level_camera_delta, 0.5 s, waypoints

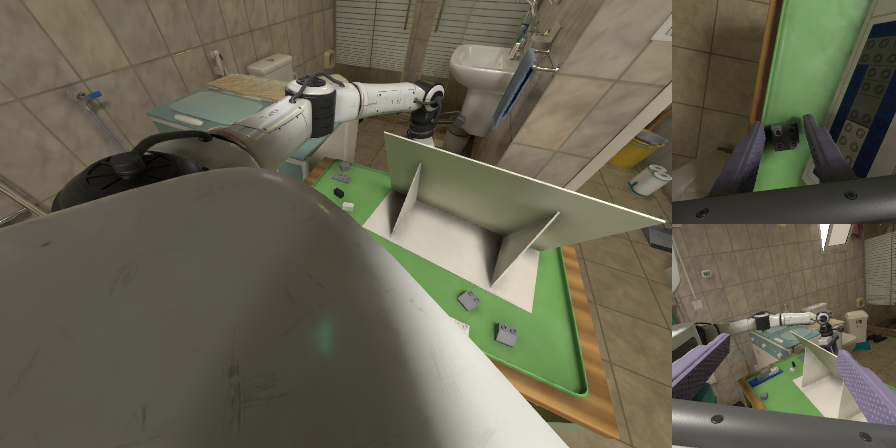R 420 50 -65, -54 7 84, 80 34 49, 128. L 255 464 563, 17 98 -2, -11 0 -99, 48. Base. Head 59 50. Camera 498, 0 77 64, 100 0 0

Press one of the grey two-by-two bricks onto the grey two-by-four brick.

R500500500500500500500 L500501500500500500460
